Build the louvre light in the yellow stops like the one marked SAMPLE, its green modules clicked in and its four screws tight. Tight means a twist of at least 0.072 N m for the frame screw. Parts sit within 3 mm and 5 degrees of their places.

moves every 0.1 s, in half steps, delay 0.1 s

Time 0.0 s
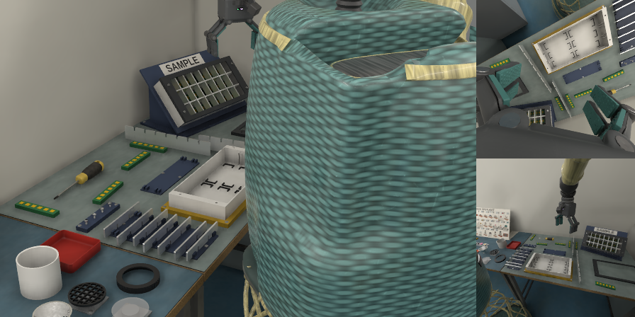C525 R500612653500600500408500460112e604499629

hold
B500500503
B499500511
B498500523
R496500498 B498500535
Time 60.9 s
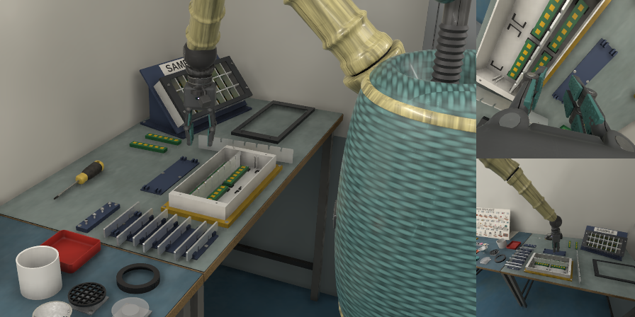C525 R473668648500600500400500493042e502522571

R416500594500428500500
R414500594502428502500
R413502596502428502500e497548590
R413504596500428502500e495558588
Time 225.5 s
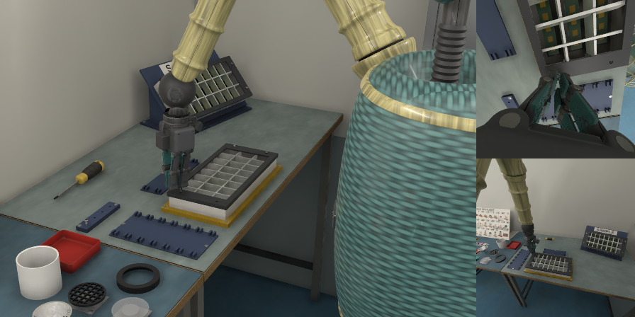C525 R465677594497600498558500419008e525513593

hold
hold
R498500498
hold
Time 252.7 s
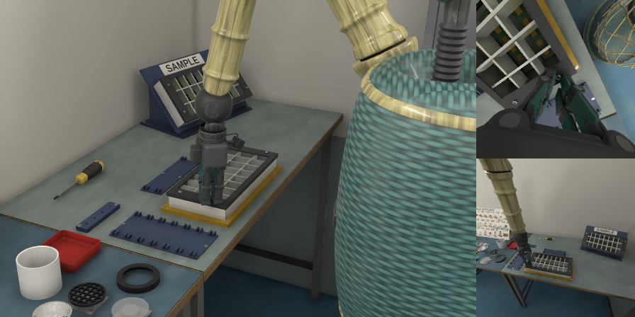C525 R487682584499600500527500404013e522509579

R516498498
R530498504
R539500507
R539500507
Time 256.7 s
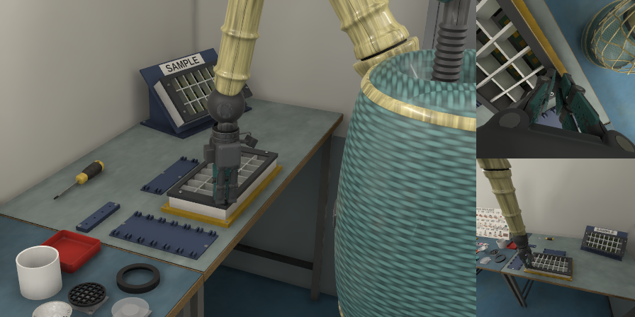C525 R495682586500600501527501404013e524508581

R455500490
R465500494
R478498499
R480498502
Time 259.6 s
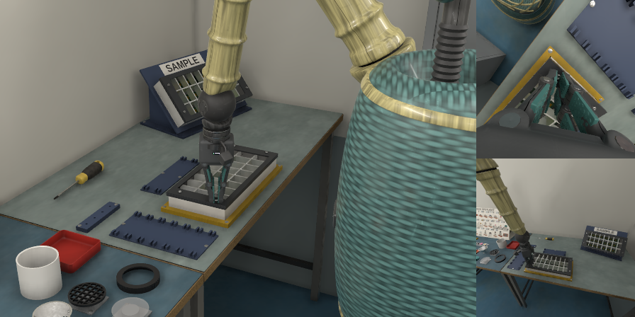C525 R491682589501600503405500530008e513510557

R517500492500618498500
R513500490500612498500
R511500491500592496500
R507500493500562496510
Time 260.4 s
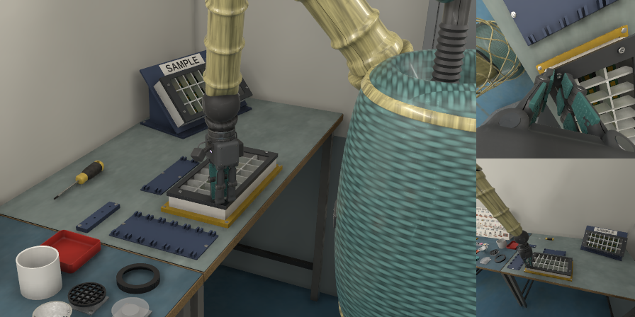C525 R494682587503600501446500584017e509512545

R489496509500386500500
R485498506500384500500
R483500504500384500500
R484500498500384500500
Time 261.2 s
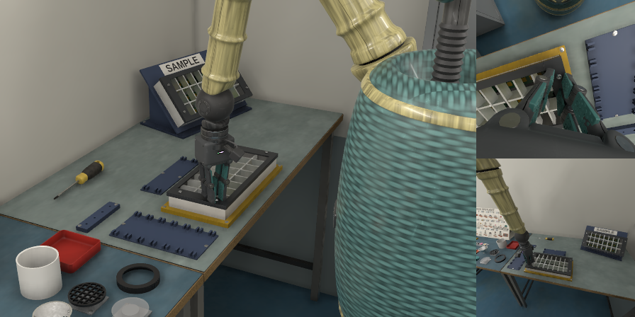C525 R488681588498600503428501430017e519508570

R494502485498386500500
R496504485500390500500
R499502488500410502500
R501502490500440500483
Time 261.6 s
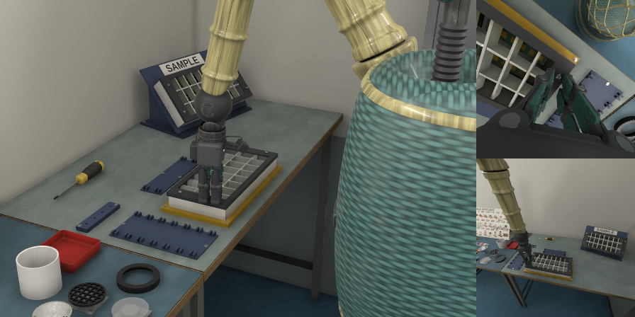C525 R486682585497600501506501400017e522509579

R502502500500490500500
R499502506500540500500
R501502512500582500500
R502502514502608500500
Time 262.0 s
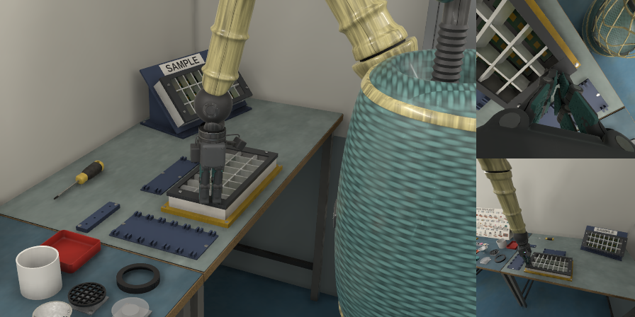C525 R486682585497600500501500400007e521509578

R506502515502618500500
R510502513502618498500
R513502512502618498500
R515502508502618498500
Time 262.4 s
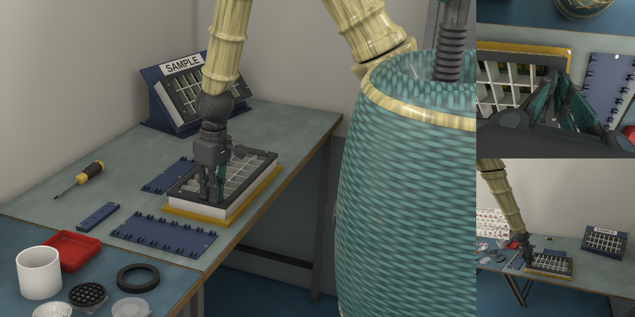C525 R488682588498600502417500444007e517509568

R517502506502620498500
R518500502502620498500
R518500498502618498500
R517500494500618498500e471514428
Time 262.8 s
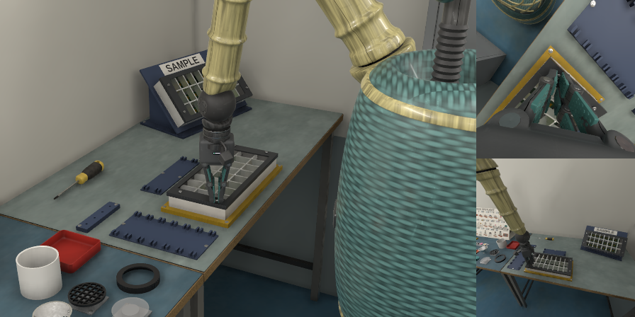C525 R491682589500600503404500529007e513510557

R515500492500618496500e467518421
R513500490500614496500e465524411
R509500489500594498500e468526417
R507500491500568498500e472524432
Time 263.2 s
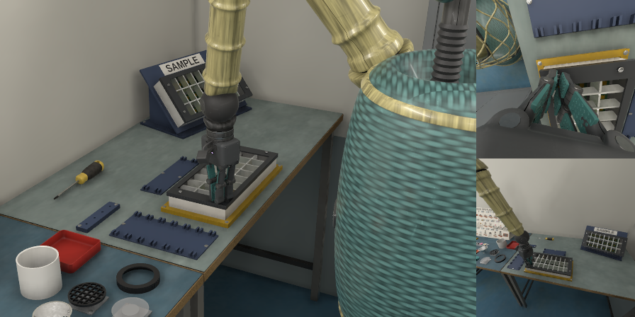C525 R493682587502600501449500586007e507513542

R505500495500538498500e483516460
hold
R502500500500504498500
hold
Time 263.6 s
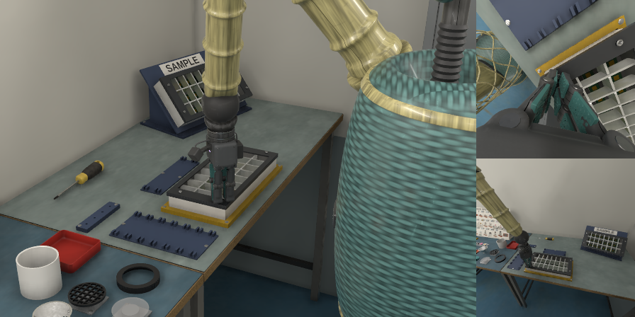C525 R494682586503600500470501595007e505515537

hold
R502500500500502500512
hold
hold
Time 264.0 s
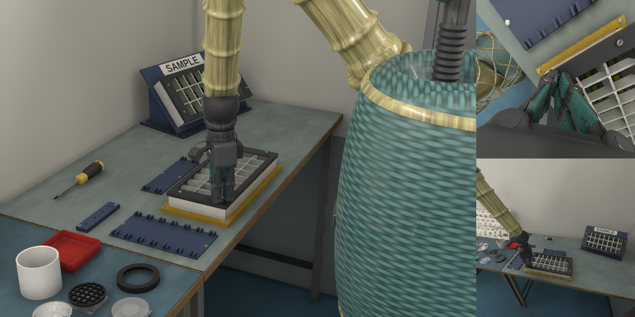C525 R494682586503600500471501596018e506515538

R500502500
R498500500500500498500
R494484503500494498500
R485468510502482498500e519486480
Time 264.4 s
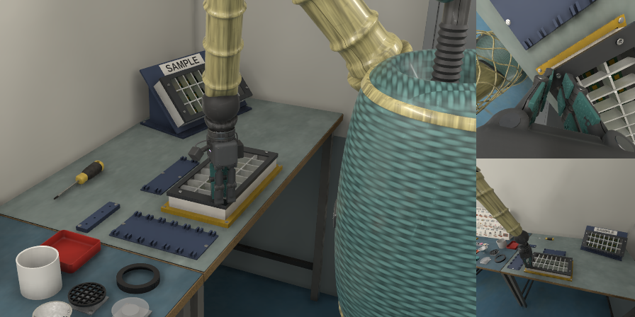C525 R493680587504600500469501595020e506515535

R469470522504460497500e516486500
R454482533505440495530
R442494541505428493500
R438498543507422493500
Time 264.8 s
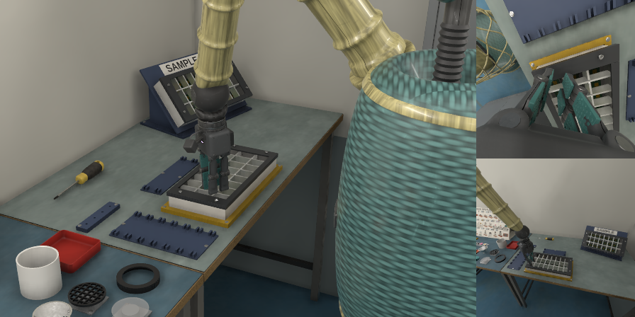C525 R486676592506600505438500579028e507514536

R438498543509420495500
R438496543509420495500
R436498542510422497500
R434498542510422499500
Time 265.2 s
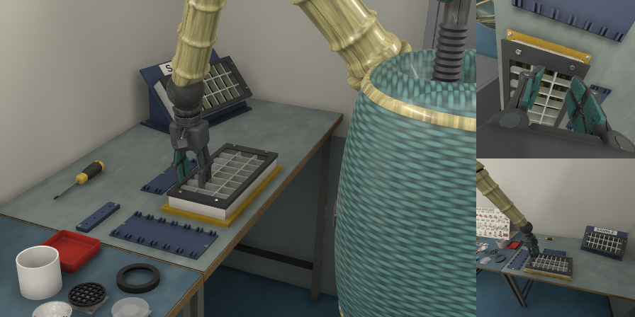C525 R472675602505599514404500528050e504516542

R437498540510420501500
R437498540510420503500
R436498542509422505500
R435498540509422505500
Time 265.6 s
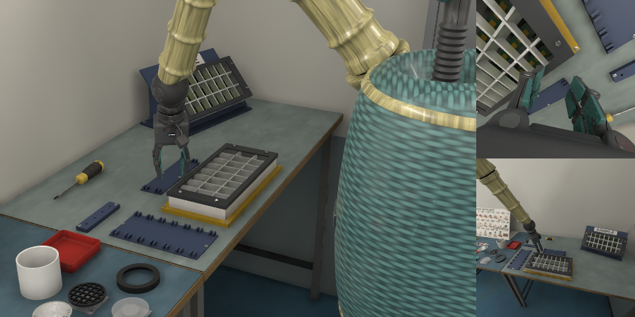C525 R457675611493597521405500468050e505516557

R437498538507420507500
R437498538507422509500
R439498539505422511500
R439498537505424509500
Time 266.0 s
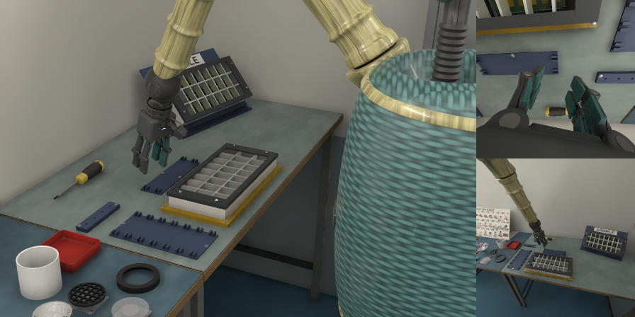C525 R443675620476596518441500419050e512517584

R439498537503424510500e552534646
R439498535501424510500e556548648
R439498535499426512500e556562646
R441500535497426512500e548574635
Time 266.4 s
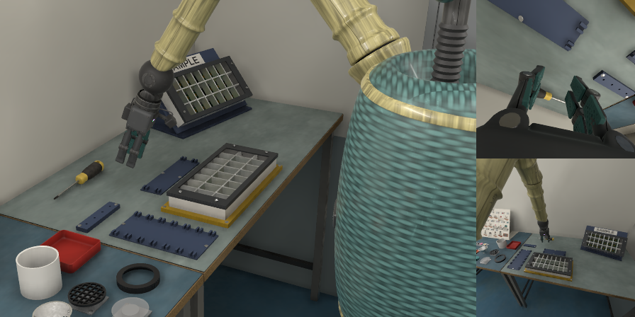C525 R429674629464593502496500400050e523527614

R441500533497424510500e541588624
R440498531495424509500e536604619
R441498533493424511500e525620610
R443498537493424511500e505624587
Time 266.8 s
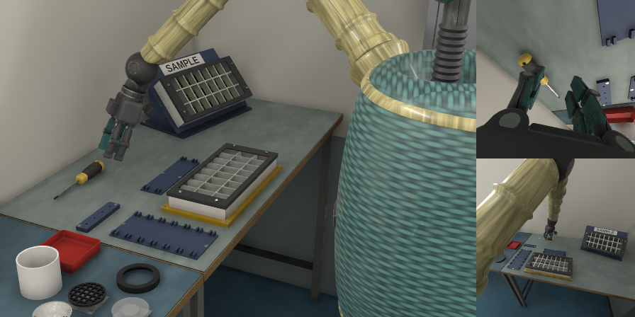C525 R416674636464591477552499415050e529549639

R445504536493428509500e481622558
R450512530493434507500
R463524522495450505500
R481534510498474504500
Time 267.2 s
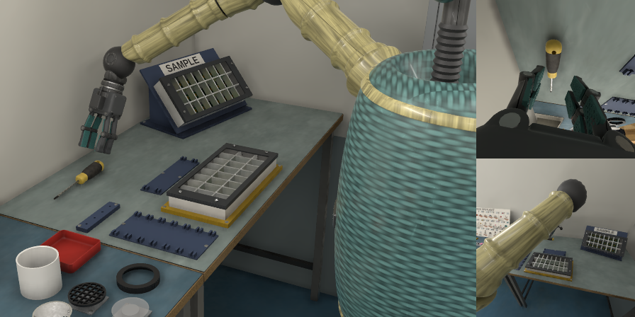C525 R405676644477587457588500453050e522573647

R494530499
R499514496500500502500
hold
hold
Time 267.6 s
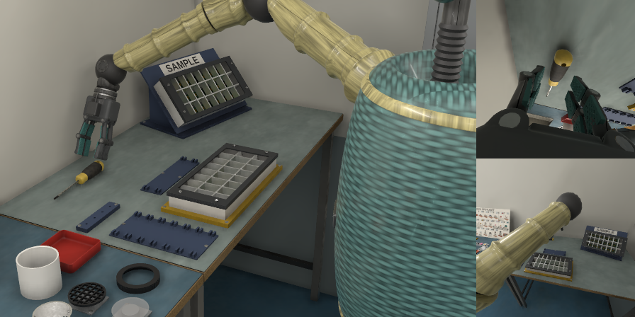C525 R403681645479587455591500459050e520577647

hold
hold
hold
R500496496
hold
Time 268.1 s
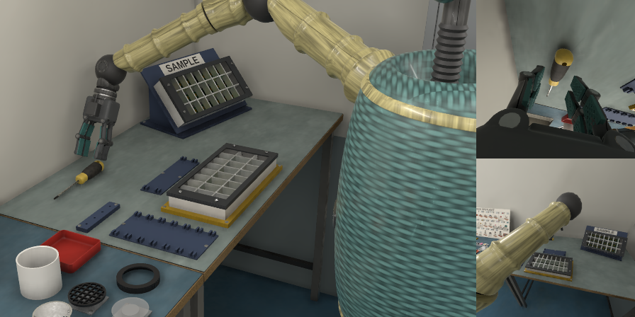C525 R403681645479587455591500459050e520576647

hold
hold
R500514496
R499530492
R497538492
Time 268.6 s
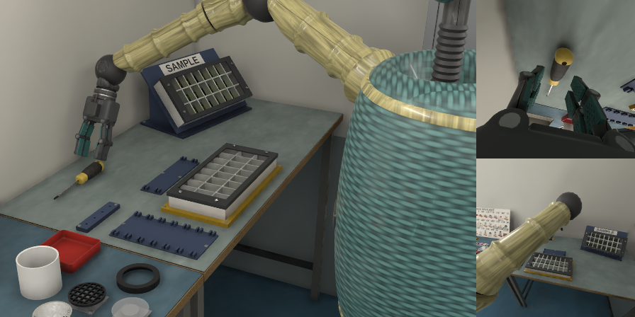C525 R403684644479587455591500459050e519578647

R497538492498500500500
R499532490
R499524490
R497512494
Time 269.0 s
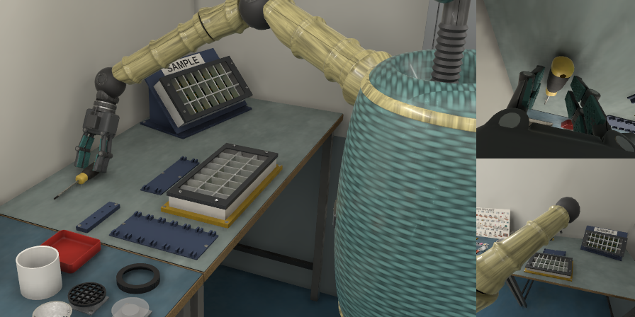C525 R403691643480586454591500459050e517582647

hold
R500500498
R500500498500498500460
R500500498500498500490
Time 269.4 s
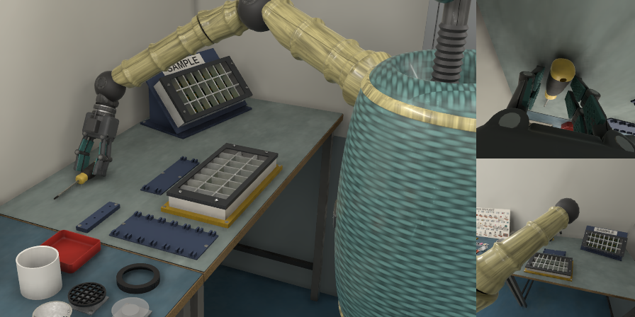C525 R402692642479586454591500459050e516583647

R500500498500500500490
R500502498500500500467
hold
hold
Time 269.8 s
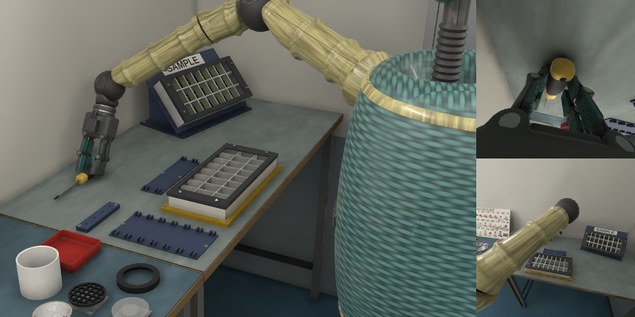C525 R402692642480586454592500460033e516583647

hold
hold
R500482498
R500458498
R502426498502502500500
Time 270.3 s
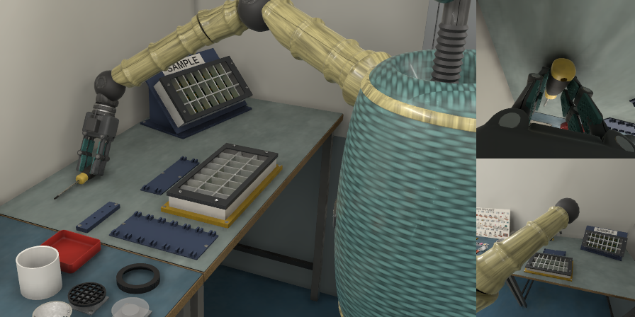C525 R402690642480586454591500460032e517580647

R507406493504504497500
R527408479517510490500e535420492
R547422462530516482500e549412492
R562430453537522476500e543404477
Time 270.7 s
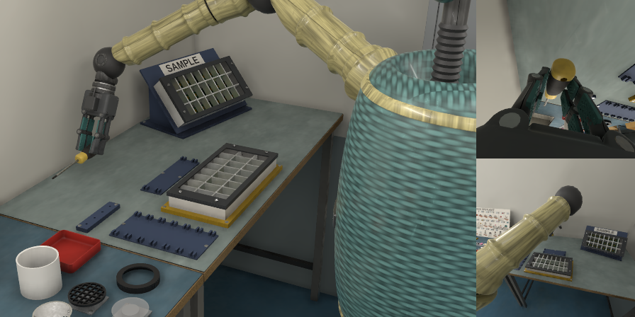C525 R408670638483593467588499452032e526563645

R569434446542526473500e519382442
R574436443544528469500e494362401
R578438443545528465500e473366374
R579440445543530461500
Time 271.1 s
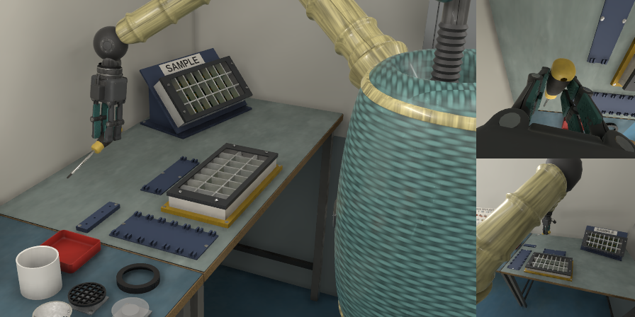C525 R422658628497600496578500437032e527536626

R579446447539530459500
R582452444538532454500
R589458436539534448500
R595462429539536442500e436478363
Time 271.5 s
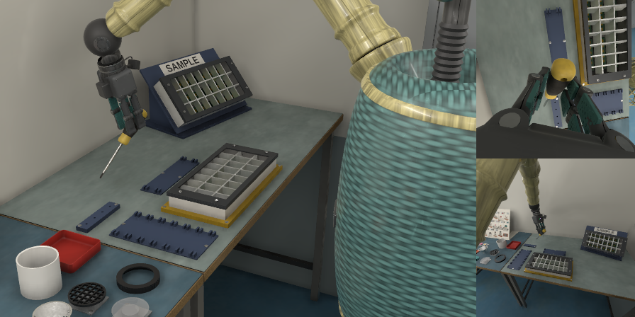C525 R440646616530593522560500420032e517519595

R593470429533536442500
R587478434527534443500
R569486448522528452500
R547492462514520466500
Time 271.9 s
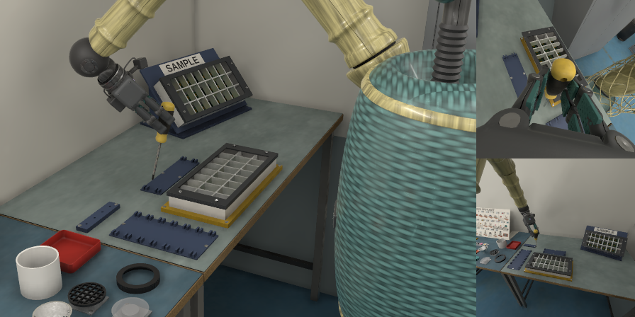C525 R460640601569566529538500408032e505520574

R525496479506510481500
R509500493
R502500498500502498500
hold
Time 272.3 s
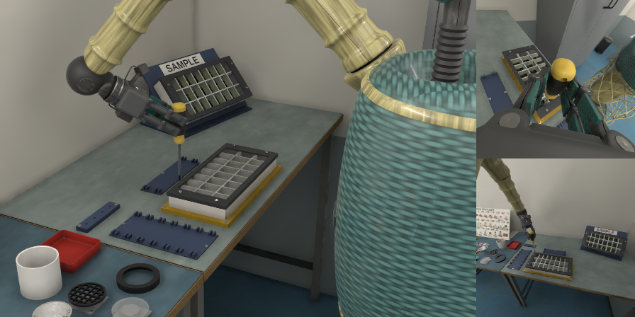C525 R464640598578556527532501405032e502521571

hold
R499502496
R499506494
R499506492498500498500
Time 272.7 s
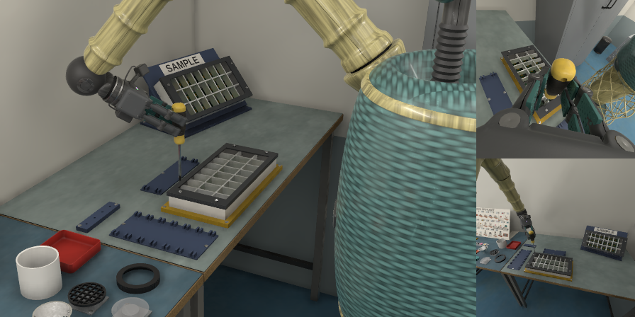C525 R464640597579556527532501405032e502522571

R499506490
R497506490
R497506490
R499508492
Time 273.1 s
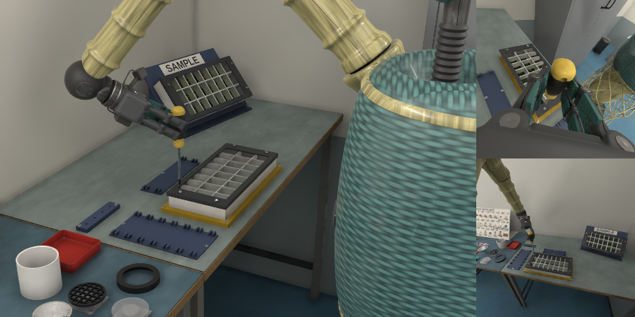C525 R464642595579555526532500405032e501523570

R500508496
R502508500498500500500
R502508500
R504506499
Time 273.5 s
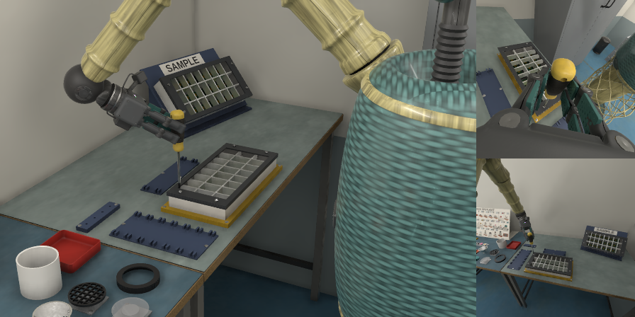C525 R464644595579555526532499405032e500524570

R502506498
R502506500
R502506500
R502504500
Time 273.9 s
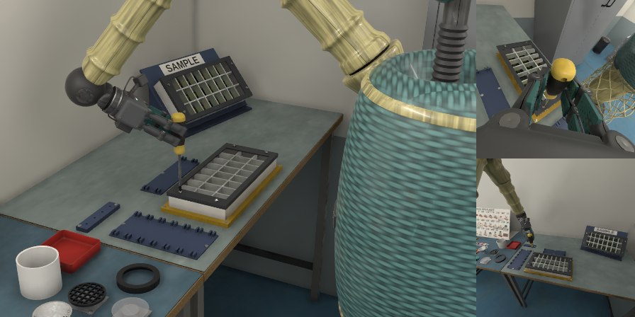C525 R464645595579555526532499405032e499524570

R500498500
hold
hold
hold
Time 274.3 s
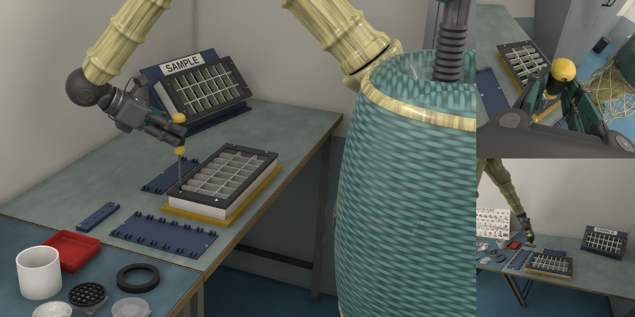C525 R464645595579555526532499405032e499524570

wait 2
R500498498502504500500
R500498498502508500500
R500502500500510500500
R500504500500514500500
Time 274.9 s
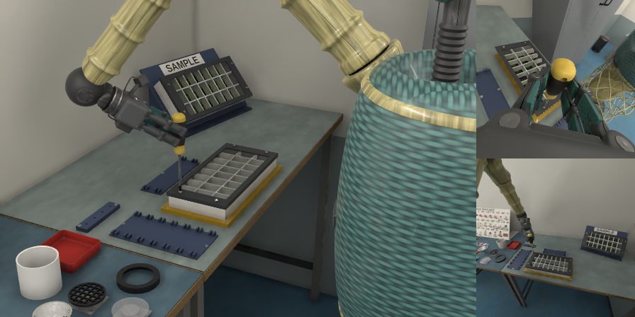C525 R464645595580555522527500404032e499525571

R500504502500522498500
R501506504500532498500
R501506504500538500500
R503506504500538500500
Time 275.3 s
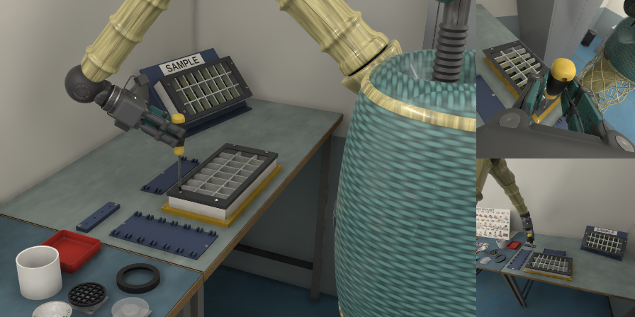C525 R464646595584555507509499400032e498528576

R503506504500538500500
R503506504500538500500
R503504504500538500500
R503504504502538500500
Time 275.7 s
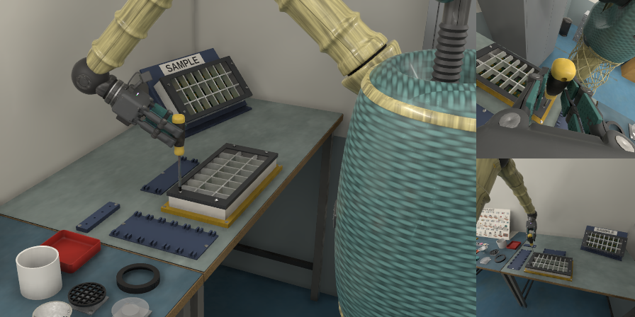C525 R464646597581554479476499403032e499530584

R504504502502538500500
R504504502502540500500
R504504502502540500500
R504504502500538500500
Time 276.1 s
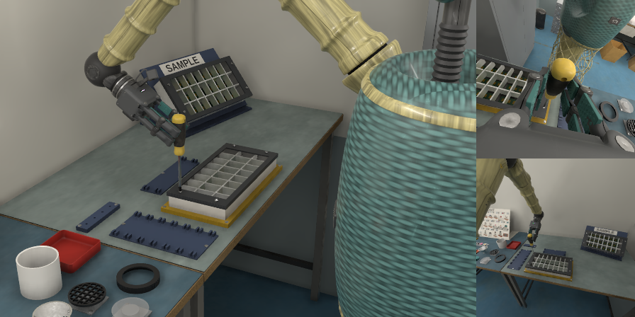C525 R465646597573555460452499412032e503529591

R504504502502530500500
R498500498500492500500
hold
hold
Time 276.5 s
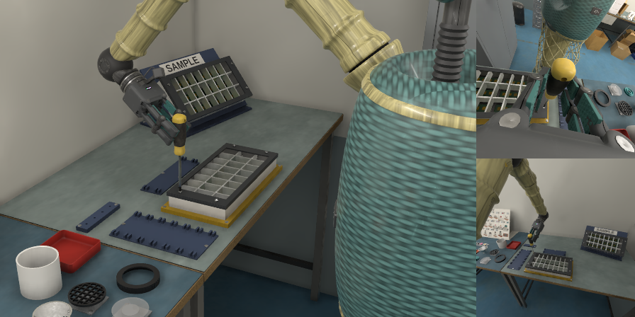C525 R465646598570554454446499416032e503530591

hold
hold
R502482498500498500500
R504468497500492500500
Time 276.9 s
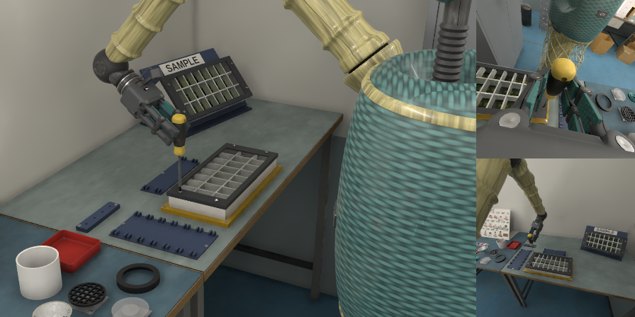C525 R465646598570555455447498415032e504528591

R520470488500472500500
R536486482500450500500
R545494477500434498500
R548498474500426498500
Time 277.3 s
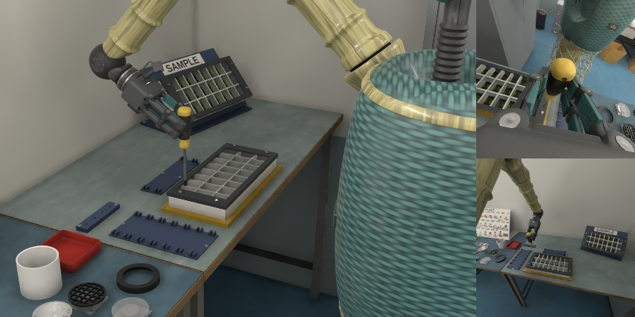C525 R472641594582555481478498402032e506523583

R550498474500424500500
R550496474500424500500
R545494477500430500500
R539494479500440500500
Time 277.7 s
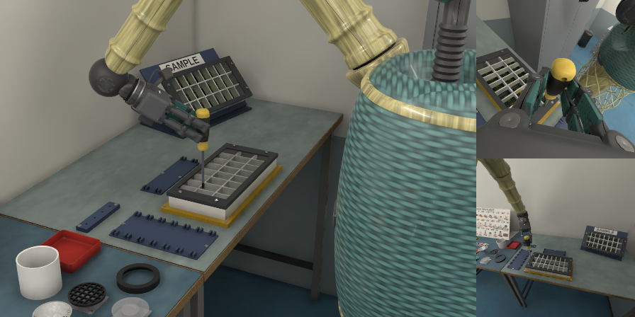C525 R481640590581554522527499404032e510514567

R528496483500456500500e529472465
R517496490498470500500e520482482
R508498497498484500500e511490491
hold
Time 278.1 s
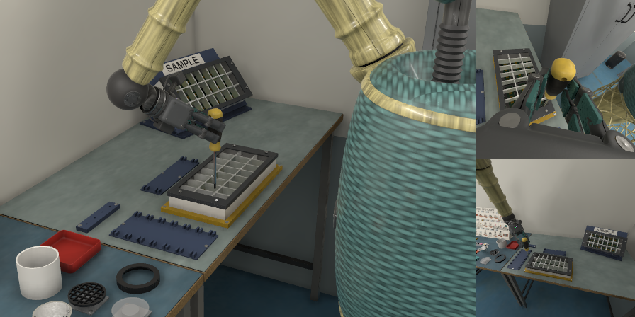C525 R487639587571555545555498417032e515509561

R500500498
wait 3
R500500500
hold
hold
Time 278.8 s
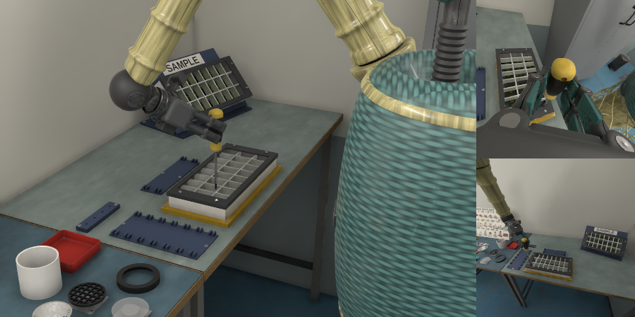C525 R487640587570555546556498417032e515509561

hold
R500500498
R501504494
R501506490
R499506490502500498500
R499506490
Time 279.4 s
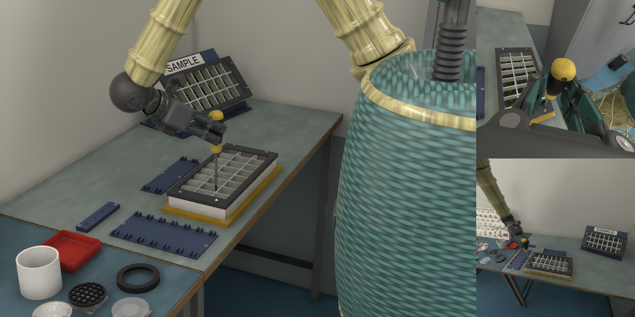C525 R487641586570554546556498417032e513510560

R499506490
R501506492
R501506492
R501506494
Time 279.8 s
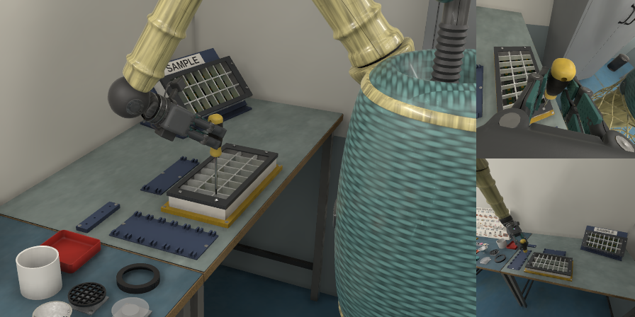C525 R487642584571554546556499417032e512511559

R502508498
R504508500
R502508500
R502506500
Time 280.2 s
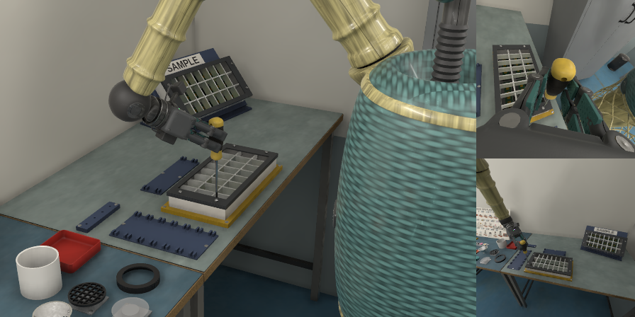C525 R487644583571554546556499417032e511512559

R502506500
R502506500
R502506500
R500500500
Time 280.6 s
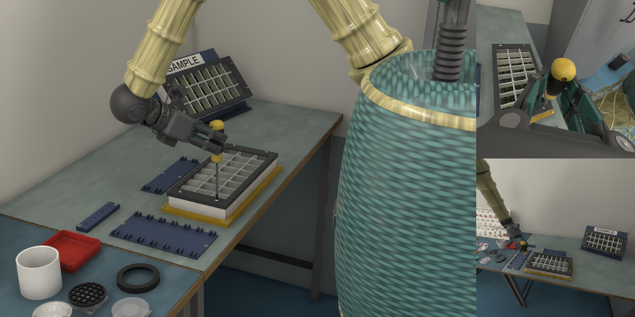C525 R487645584571554546556499417032e510512559

hold
hold
hold
hold
